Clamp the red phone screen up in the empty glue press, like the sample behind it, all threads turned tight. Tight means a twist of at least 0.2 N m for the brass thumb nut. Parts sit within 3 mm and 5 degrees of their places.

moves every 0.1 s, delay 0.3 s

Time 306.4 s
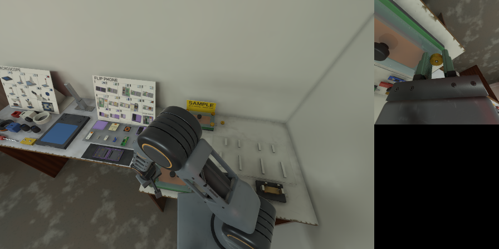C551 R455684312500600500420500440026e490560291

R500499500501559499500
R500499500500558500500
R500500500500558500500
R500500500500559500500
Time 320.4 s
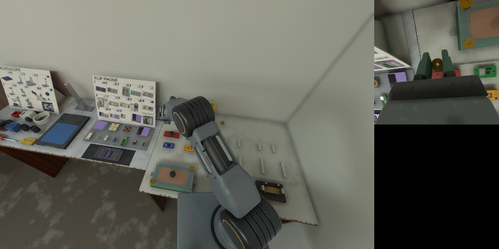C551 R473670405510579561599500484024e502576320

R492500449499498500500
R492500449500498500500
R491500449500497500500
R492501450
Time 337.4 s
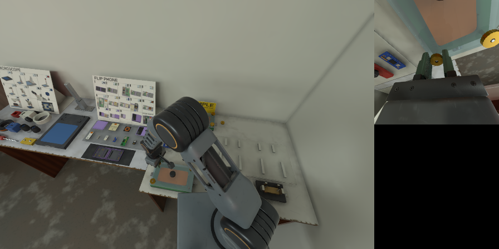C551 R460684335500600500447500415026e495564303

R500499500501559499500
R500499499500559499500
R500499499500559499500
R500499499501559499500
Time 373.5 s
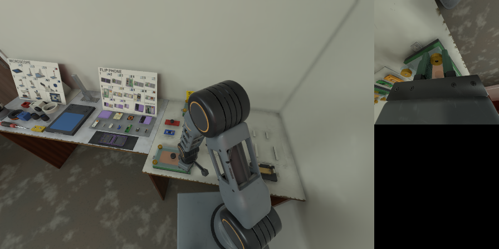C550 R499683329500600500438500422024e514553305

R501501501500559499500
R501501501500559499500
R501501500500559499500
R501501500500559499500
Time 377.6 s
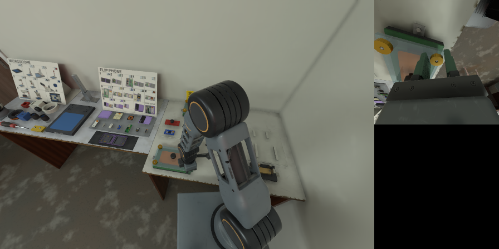C551 R499684329500600500543500410032e514554305

R500499500500441500500
R500500500500445500488
R501500500500467500500
R500500500500489500500
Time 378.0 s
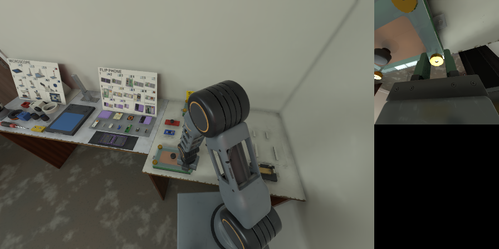C551 R499683329500600500597500477032e514554305

R500500500
hold
hold
hold
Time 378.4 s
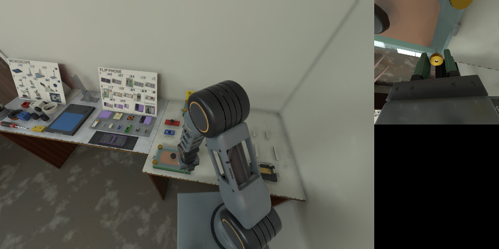C551 R499683329500600500596500529030e514553305

hold
R500500500500525500500
R500500500500549500500
R500500500500558500500
R500500500500559500500
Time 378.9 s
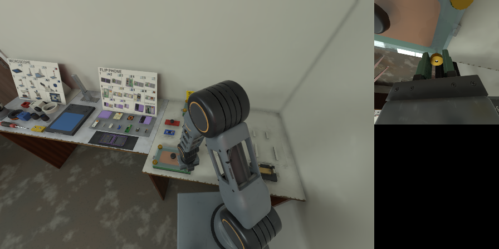C551 R499683329500600500597500524026e514553305

R500500500500559500500
R500500500500558499500
R500500500500558499500
R500500500500559500500
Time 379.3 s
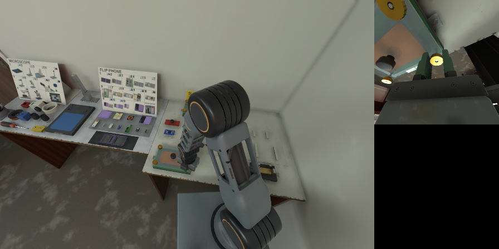C551 R499683329500600500580500440026e514554305

R500500500500559500500
R500500500500558499500
R500500500500558499500
R500500500500559500500
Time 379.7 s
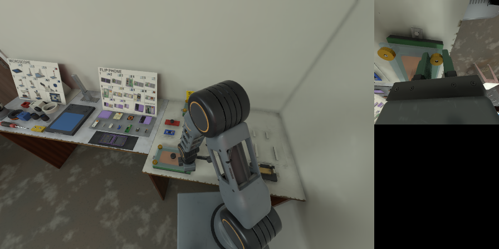C551 R499683329500600500504500400026e514554305

R500500500500559500500
R500500500500559500500
R500500500500559499500
R500500500500559499500
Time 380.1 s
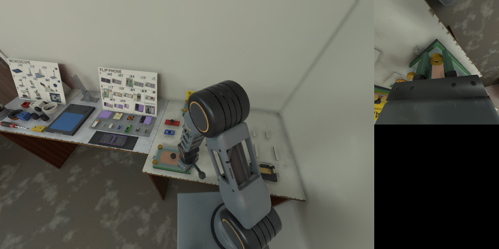C551 R499684329500600500424500434026e514554305

R500500501501558499500
R500500501501558499500
R500500500500559500500
R500500500500559500500
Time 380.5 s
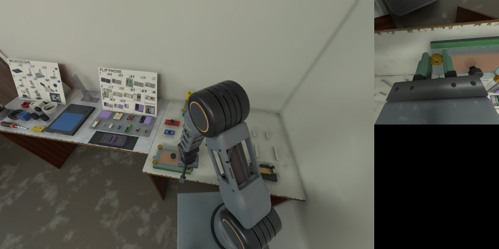C551 R499684329500600500402500518026e514554305

R501500500500558499500
R501500500500559499500
R501500500500559499500
R501500500500559499500
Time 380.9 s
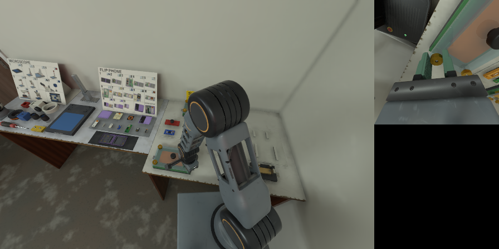C551 R499684329500600500452500588026e514554305

R501500500500558499500
R501500500500555500510
R500500500500534500506
R500500500500512499500
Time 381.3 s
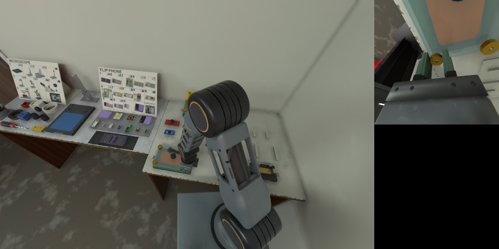C551 R499684329500600500539500592026e514554305

hold
hold
hold
hold
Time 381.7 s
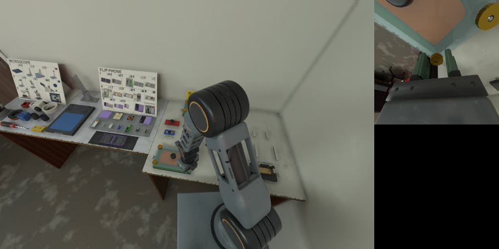C551 R499684329500600500573500568032e514554305

hold
R501500500500475501500
R501500500500450501500
R500500500500442500500
R499500500500441500500
R500500500500441501500
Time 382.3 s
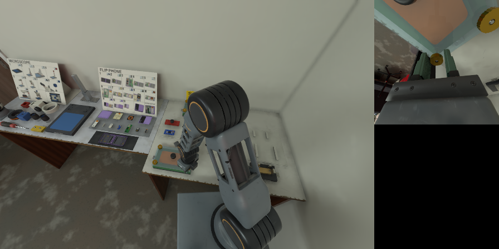C551 R499684329500600500562500579032e514554305

R501500500500442501500
R500500500500441500500
R500500500500441500500
R500500500499442500500
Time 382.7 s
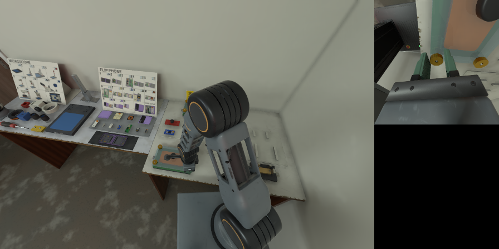C551 R499684329500600500477500597032e514554305

R500500500499441500500
R500500500500441501500
R500500500500441501500
R500500500500442500500
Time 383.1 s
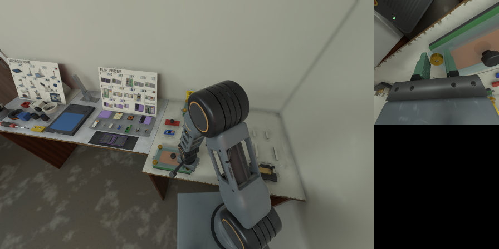C551 R499684329500600500410500543032e514554305

R500500500500442500500
R500500500500441500500
R500500500500441500500
R500500500499442500500
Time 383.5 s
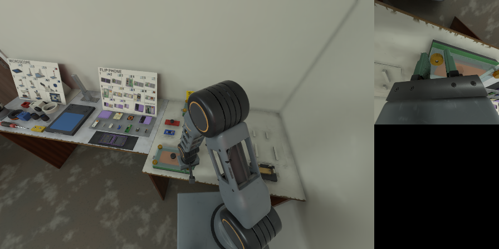C551 R499684329500600500410500456032e513554305

R500500500499441501500
R501500500500442501500
R501500500500442500500
R500499500500441500500
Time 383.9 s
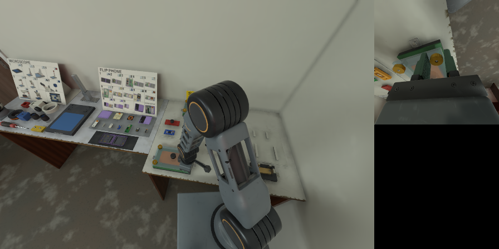C551 R499684329500600500478500402032e513554305

R499500500500441501500
R500500500500441501500
R500500500500442500500
R500500500500441500500
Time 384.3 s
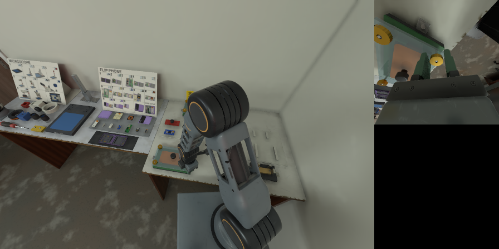C551 R499684329500600500562500422032e514554305

R500500500500445500488
R501500500500467500500
R500500500500489500500
hold
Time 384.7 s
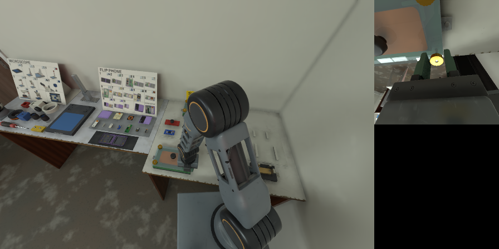C551 R499684329500600500600500501032e513554305

hold
hold
hold
hold
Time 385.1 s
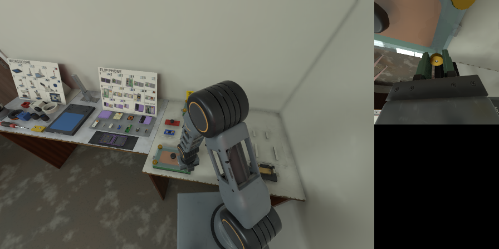C551 R499684329500600500595500530026e513554305

R500500500500525500500
R500500500500550500500
R500500500500558500500
R500500500500558500500
R500500500500559500500
R500500500500559499500
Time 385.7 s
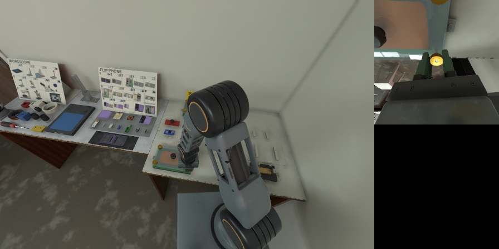C551 R499684329500600500600500493026e513554305

R501500500500559499500
R501500500500559500500
R501500500500559500500
R501500500500558499500
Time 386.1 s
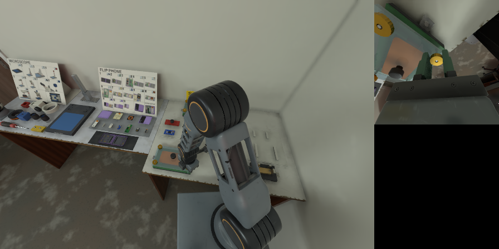C551 R499684329500600500557500418026e513554305

R501500500500559499500
R500500500500559499500
R500500500500559499500
R500500500500559500500
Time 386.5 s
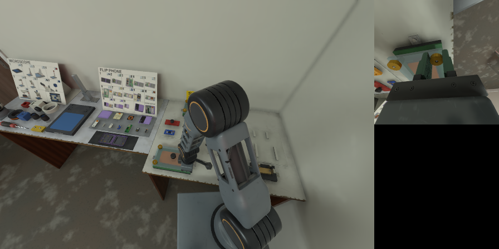C551 R499684329500600500472500404026e514554305

R500500500501559500500
R500500500500559499500
R500500500500559499500
R500500500500559500500
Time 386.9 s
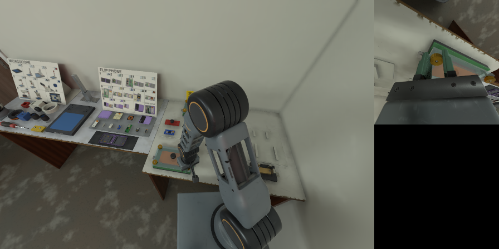C551 R499684329500600500407500462026e514554305

R500500500500558500500
R500500500500558499500
R500500500500559499500
R500500500500559500500
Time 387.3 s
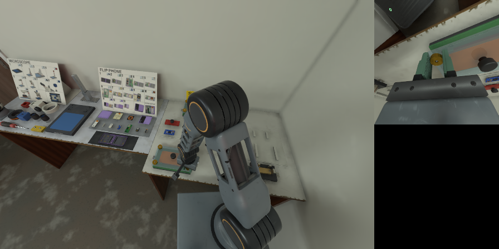C551 R499684329500600500413500549026e513554305

R500500500501559500500
R500500500500559499500
R500500500500559499500
R500500500500554500510
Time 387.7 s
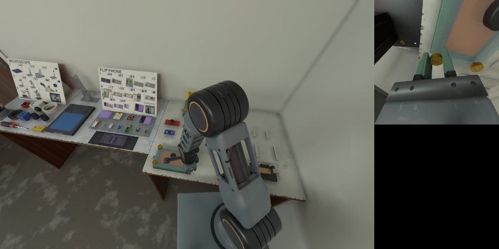C551 R499684329500600500484500599026e513554305

R500500500501534500507
R500500500500512500500
R500500500500502500500
hold
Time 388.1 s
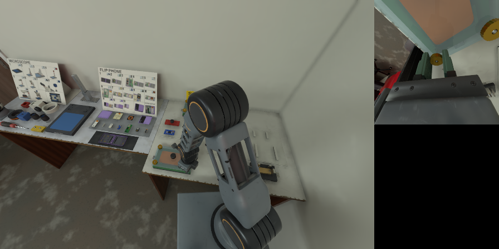C551 R499684329500600500565501576026e513554305

hold
hold
hold
R500499500500475500500
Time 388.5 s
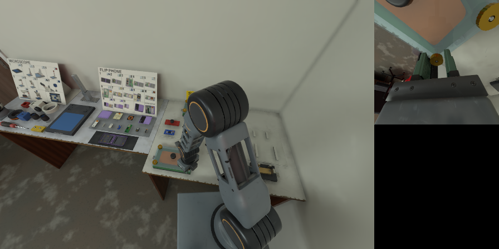C551 R499684329500600500573500568033e513554305

R500499500500450500500
R500500500500442500500
R500500500500442500500
R500500500499441500500
R501500500499441500500
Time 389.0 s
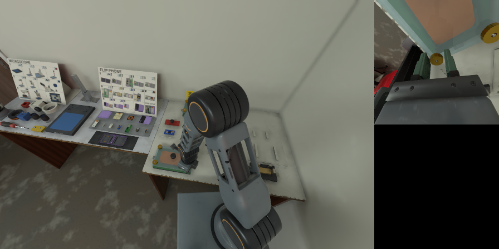C551 R499684329500600500543500590033e513554305

R501500501500441501500
R500500500500441501500
R500500500500441500500
R500500500500441500500
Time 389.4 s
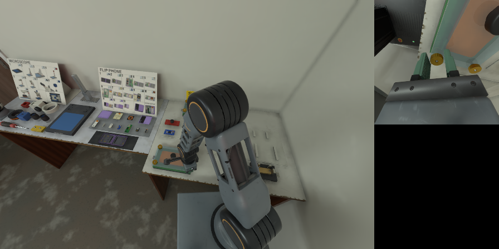C551 R499684329501600500456500590033e513554305

R500500500499442500500
R500500500499441500500
R500500500500442501500
R500500500500442501500
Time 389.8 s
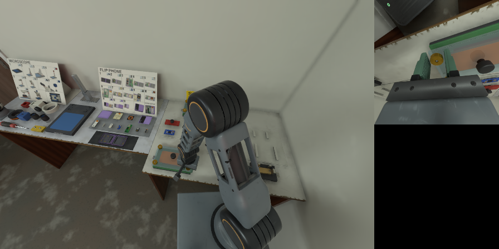C551 R499684329500600500402500522033e513554305

R500500500500441500500
R500500500500441500500
R500500500500441500500
R500500500500442500500
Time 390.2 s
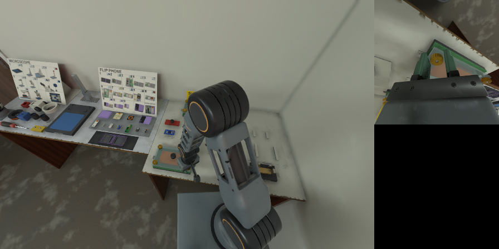C551 R499684329500600500422500438033e514554305

R500500500499442500500
R500500500499441500500
R500500500500441501500
R500500500500442501500
